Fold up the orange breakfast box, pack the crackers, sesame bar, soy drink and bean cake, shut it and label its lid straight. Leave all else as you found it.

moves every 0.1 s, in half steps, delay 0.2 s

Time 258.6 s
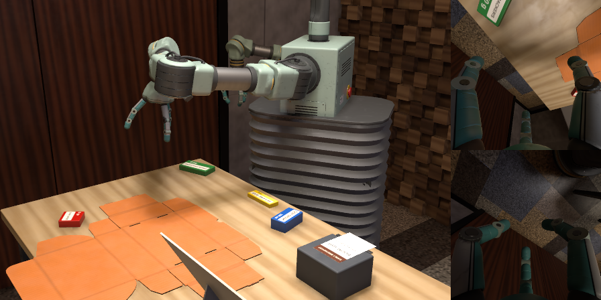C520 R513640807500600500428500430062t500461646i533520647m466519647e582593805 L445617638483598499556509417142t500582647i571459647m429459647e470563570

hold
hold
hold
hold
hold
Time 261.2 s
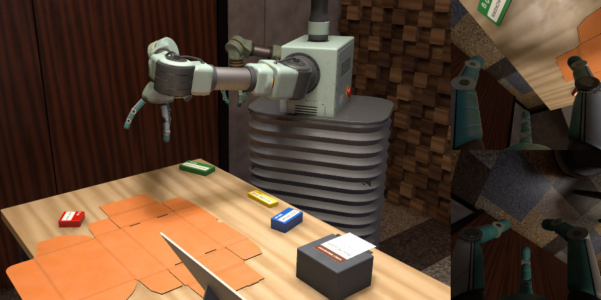C520 R513640807500600500428500430062t500461646i533520647m466519647e582593805 L445618638483598499556509417142t500582647i571459647m429459647e470563570

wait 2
L477508462506472501500t500495500i496503500m504503500
L453518425510444501500t500488500i490506500m511506500
L434526395514420500500t500488500i490506500m510506500
L425530382516412502500t500490500i490505500m509505500
L423530379516408502500t500494500i490505500m509505500
L421530377517408503500t500495500i490505500m510505500
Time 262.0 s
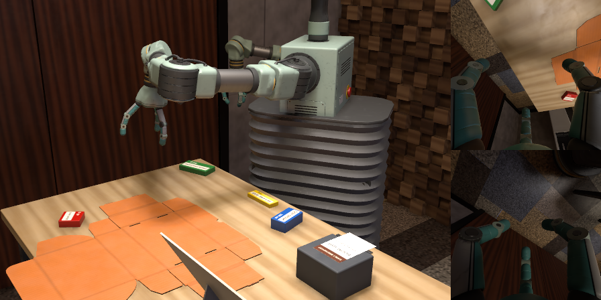C520 R513640807500600500428500430062t500461646i533520647m466519647e582593805 L439620631483599499572512432127t500571647i562464647m438464647e473565565

L421530380517408503500t500495500i491506500m510505500
L421530380516408502500t500494500i497502500m503502500
L421528380516406502500t500493500i496502500m503502500
L421530377516406502500i500500499m500501500
L422530379517406503500i489506499m511507499
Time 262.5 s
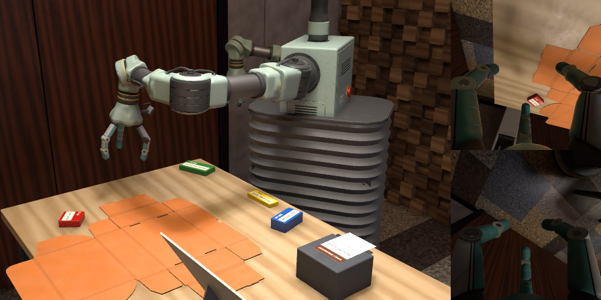C520 R513640807500600500428500430062t500461646i533520647m466519647e582593805 L423626608483599499598517488102t500562647i550471647m450471647e480570555

L422530379517408503500t500500499i498501500m502501500
L422528379517408503500t500497500
L423528379516408502500m497498500
L423528379516408502500i502499500
L426532388516412502500t500499500
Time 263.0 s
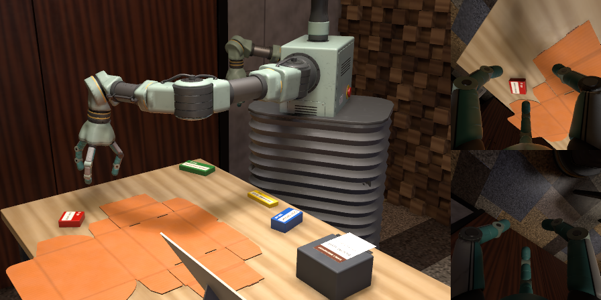C520 R513640807500600500428500430062t500461646i533520647m466519647e582593805 L409632586483599500588515545091t500557647i544474646m455474647e481573553

L448544417511434502500
L472554454
L490544481
hold
hold
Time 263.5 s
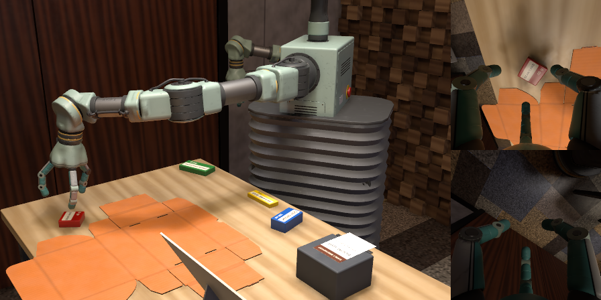C520 R513640807500600500428500430062t500461646i533520647m466519647e582593805 L395641565483599500549508587092t500554647i547473647m453473647e475576560

L501500502
hold
hold
hold
hold
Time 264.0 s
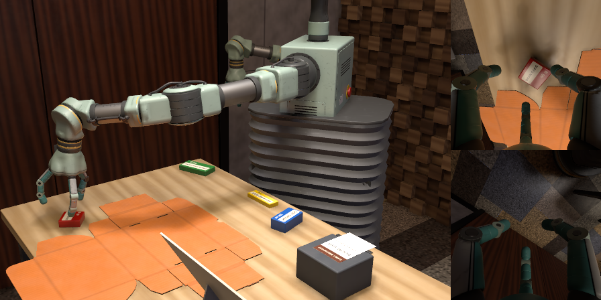C520 R513640807500600500428500430062t500461646i533520647m466519647e582593805 L394644564483598500547508588092t500554647i547473647m453473647e475578561

L504496502
hold
L504496502
L504496502
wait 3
L512510504
L523524506
L526538507e510508486
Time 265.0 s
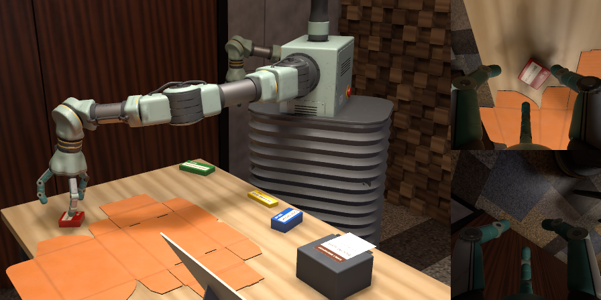C520 R513640807500600500428500430062t500461646i533520647m466519647e582593805 L394644564483598500547509588092t500554647i547473647m453473647e475578561

L519544504
L511544502
L506542501
L504530502
hold
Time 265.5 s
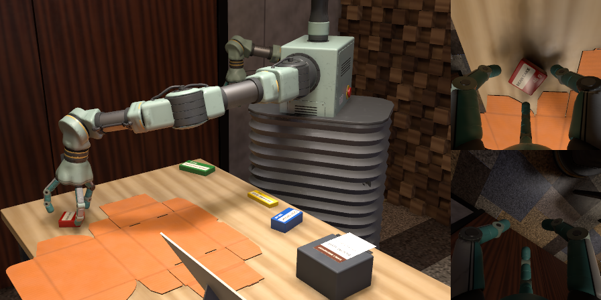C520 R513640807500600500428500430062t500461646i533520647m466519647e582593805 L397652565483598500547509588092t500554647i547473647m453473647e477579559

L503504501
hold
hold
Lt500496500i497502500m504502500
Li496503500
Lt500496500m504503500
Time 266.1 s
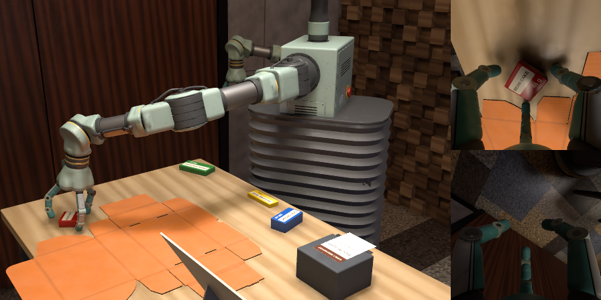C520 R513640807500600500428500430062t500461646i533520647m466519647e582593805 L398655565483598500547509588092t500554647i547473647m453473647e477581559

Lt500496500i496503500m504503500
Lt500495500i496502500m504503500
Li496502500m504502500
Lt500495500i496502500m505502500
Lt500495500i496502500m505502500
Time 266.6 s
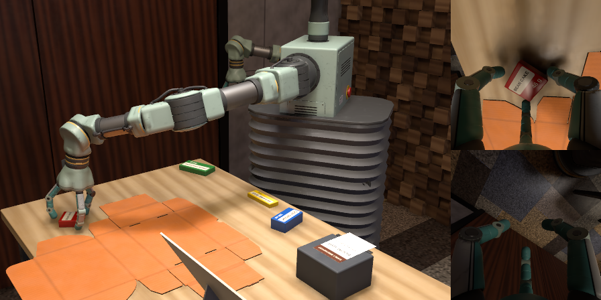C520 R513640807500600500428500430062t500461646i533520647m466519647e582593805 L398655565483598500547509588078t500547647i541477647m459477647e477581559

Lt500495500i496502500m504502500
Lt500495500i496502500m504503500
Lt500495500i496503500m504503500
Lt500494500i496503500m504503500
Lt500500499i496503500m500500499
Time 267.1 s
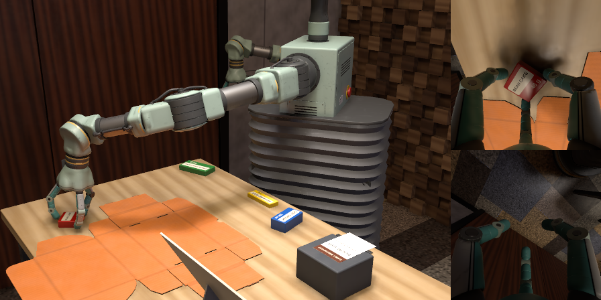C520 R513640807500600500428500430062t500461646i533520647m466519647e582593805 L398655565483598500547509588066t500541647i536479647m465480647e477581559

Lt500498499i498501499m502501499
Lt500494499i494503499m506504499
Lt500490498i491505497m511507497
Lt500489498i489506497m513508497
hold
Lm512508497
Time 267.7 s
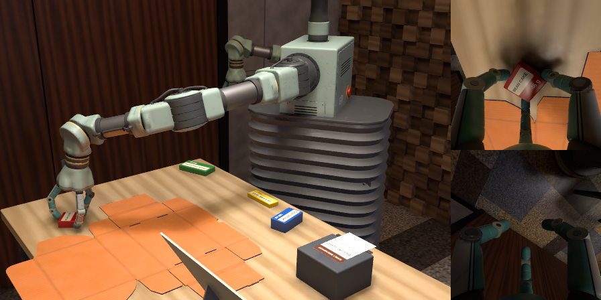C520 R513640807500600500428500430062t500461646i533520647m466519647e582593805 L398655565483598500547509588061t500538647i533481646m466480646e477581559

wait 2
L503474501
L506452501500504500500
L518440510499512498500
L536442522498526497500
L560454537497542495500
L579464551497558495500
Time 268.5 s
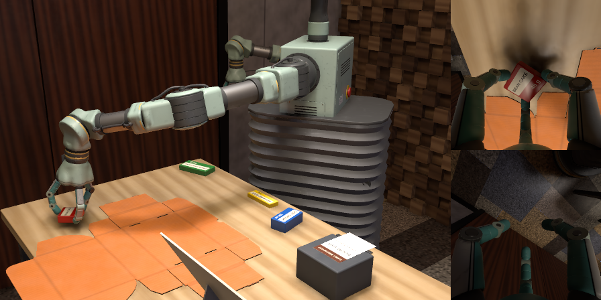C520 R513640807500600500428500430062t500461646i533520647m466519647e582593805 L398650565483599500549508587061t500538647i532481646m467480646e478579558

L593472558496568493500m511509497
L599476564496572493500
L602478564497574492500
L602478564498576494500
L602478564500576493500
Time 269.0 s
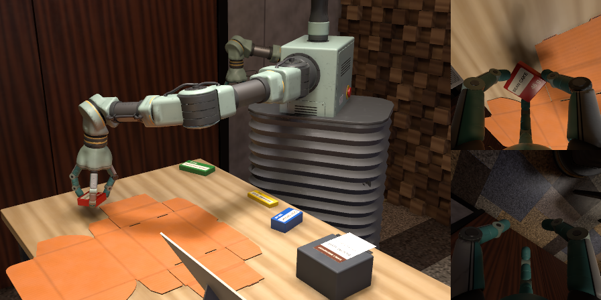C520 R513640807500600500428500430062t500461646i533520647m466519647e582593805 L412644575486599503577509563060t500538647i532481646m466480646e486576549

L602478564501576494500
L602478564501576494500
L603478566502576496500
L603480566502576496500
L604480563505576497500
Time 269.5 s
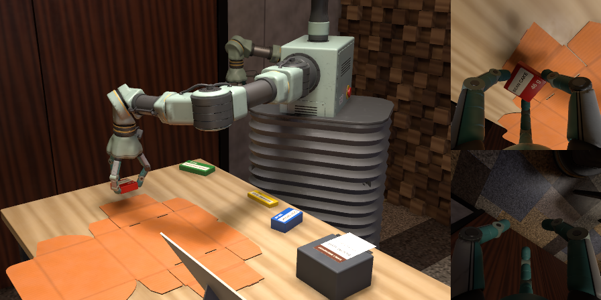C520 R513640807500600500428500430062t500461646i533520647m466519647e582593805 L432640587492599507598506518060t500538647i532481646m466480646e494576542

L602480564505576497500
L601478563506576498500
L602478564506576498500
L602478564507576500500
L602480564507576500500
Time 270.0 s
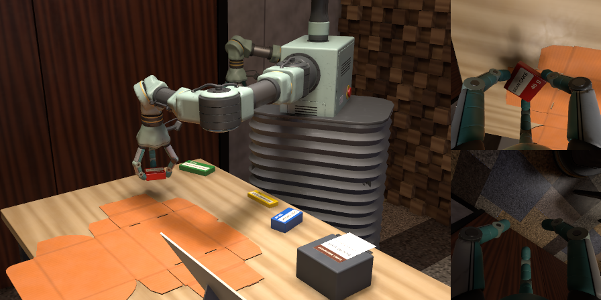C520 R513640807500600500428500430062t500461646i533520647m466519647e582593805 L451636600499599512594505467060t500538647i532481646m466480646e498575540

L597480560510572501500
L572486544507552500500
L543490525
hold
hold
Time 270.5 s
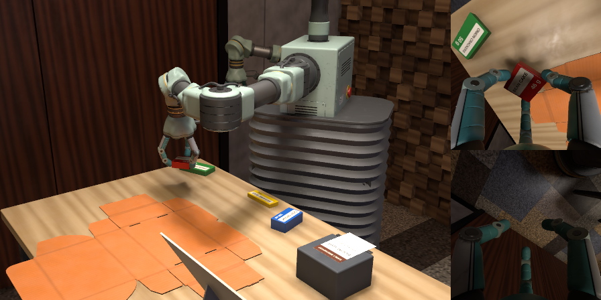C520 R513640807500600500428500430062t500461646i533520647m466519647e582593805 L470633612505599516568508428060t500538647i532481646m466480646e498575540

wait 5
L501498497
Li491506498m511510497
hold
hold
B500500501
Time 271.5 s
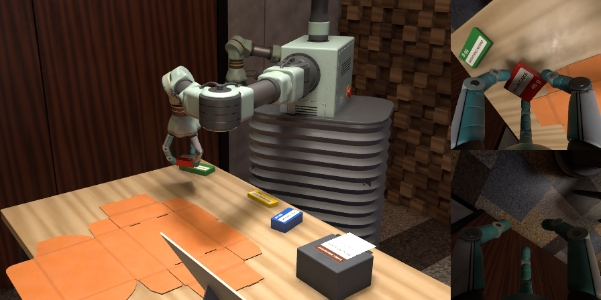C520 R513640807500600500428500430062t500461646i533520647m466519647e582593805 L472633613506598516565509424060t500538647i532481646m466480646e498575540

B500500508
B499499521
B499499536
B499499549
B498498560
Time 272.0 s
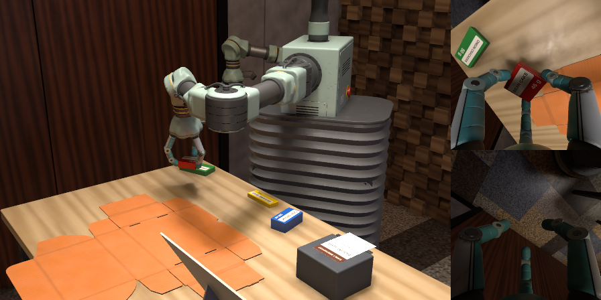C520 R509640805500600500430500428062t500461646i533520647m466519647e578593805 L473633611505599516567509426060t500538647i532481646m466481646e501575537

B498498568
B498498572
B498498573
B498498570
B498498564
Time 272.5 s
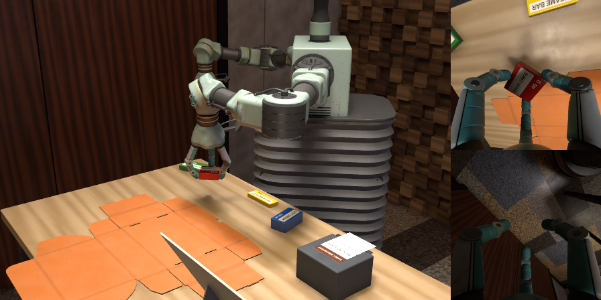C520 R477640784500600500450500413062t500461646i533520647m466519647e547593802 L491633586501598517583509445060t500538647i532481646m466481646e532575524

B498498555
B498499543
B499499529
B500500514
B501500509
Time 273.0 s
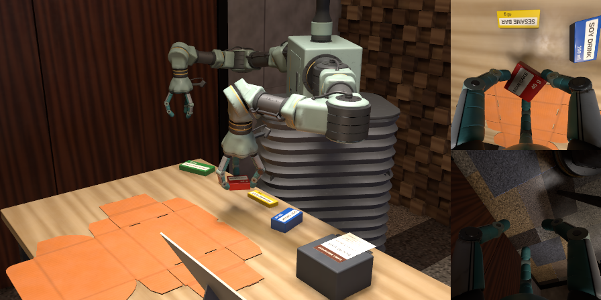C520 R455640761500600500469500405062t500461646i533520647m466519647e519593792 L509633571497598517593509463060t500538647i532481646m466481646e565575518

Li493506498m512509497 B503501517
B505502533
B507503547
B509503558
B511504566
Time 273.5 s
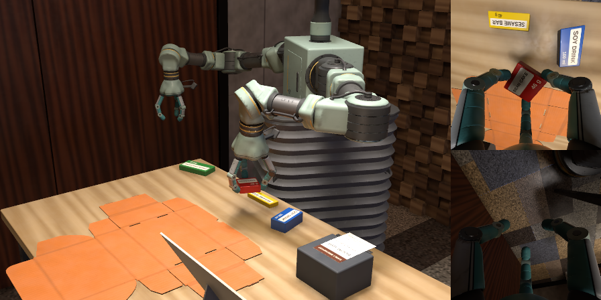C520 R446640750500600500477500403062t500461646i533520647m466519647e508593787 L516633565496599517595509471060t500538647i532482646m466481646e575575517

B512505572
B512505574
B511504572
B510504566
B509504558
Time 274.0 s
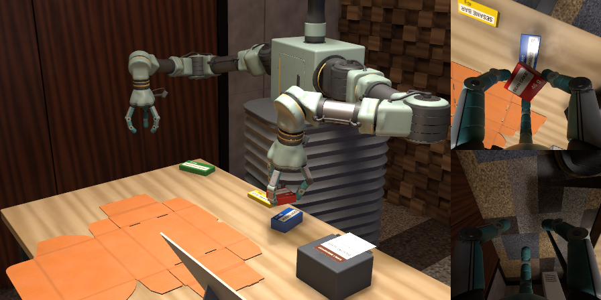C520 R423640710500600500502500400062t500461646i533520647m466519647e475593762 L537633548492598515600509496060t500538647i532482646m466481646e606575516

B507503547
B505502534
B503501518
hold
hold
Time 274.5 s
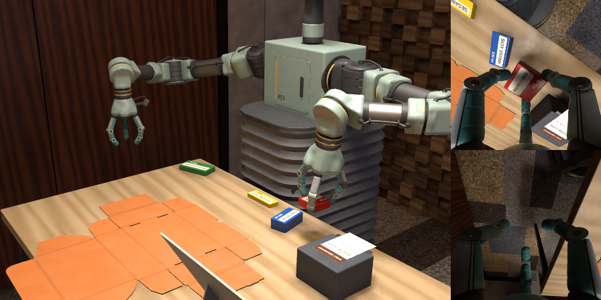C520 R414640679500600501520501402062t500461646i533520647m466519647e454593737 L555633540489598514599509514060t500538647i532482646m466481646e630575522

hold
hold
hold
hold
hold
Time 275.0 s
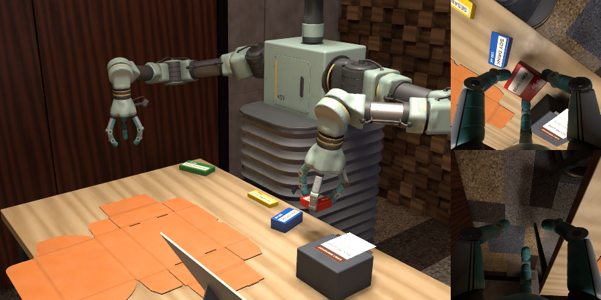C520 R414640679500600500520500402062t500461646i533520647m466519647e453593736 L555633540489598514599509514060t500538647i532482646m466481646e631575522

hold
E494500
E475501
E445504
E412506
E383508
E361510
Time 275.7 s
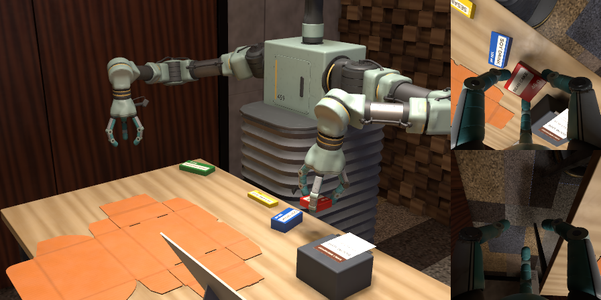C520 R414640679500600500520500402062t500461646i533520647m466519647e453593736 L555633540489598514599509514060t500538647i532482646m466481646e631575522

Li492504498m511510497 E348511
E345511
E352510
E369509
E395508
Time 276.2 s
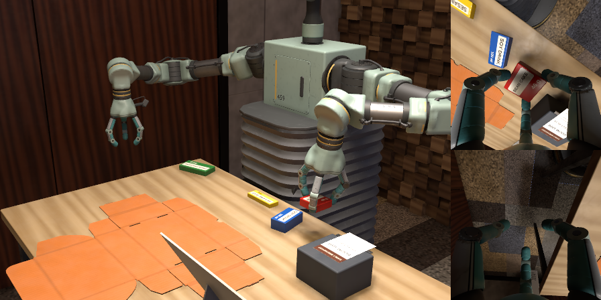C520 R414640679500600500520500402062t500461646i533520647m466519647e453593736 L555633540489598514599509514060t500538647i532481646m466481646e631575522

E428505
hold
hold
hold
hold
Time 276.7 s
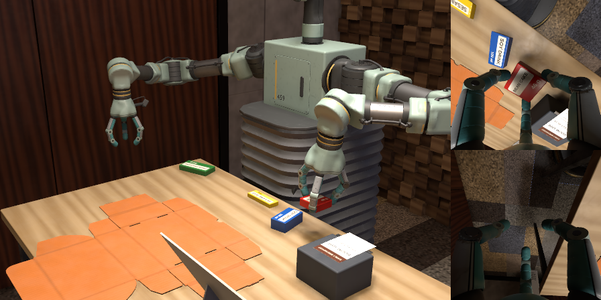C520 R414640679500600500520500402062t500461646i533520647m466519647e453593736 L555633540489598514599509514061t500538647i532481646m466481646e631575522

hold
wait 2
L506526502
L512554501500502500500
L514578501i493506498m511509497
L514586501
